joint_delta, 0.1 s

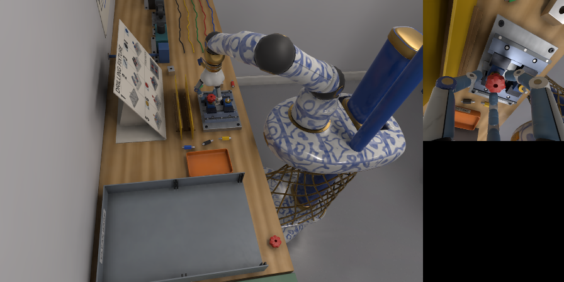R joints -27 53 -72 120 62 59 108, 404 -180 85, 0 1 -100, -99 13 0, 47, tips 0 -31 146, 27 16 146, -27 16 146. Torso joints 589. Base. Camera 607 651 910, -16 -59 -79, -98 17 7

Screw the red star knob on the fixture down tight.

R521455543502458455243501t500501500i500500500m500500500 T501 B500500500
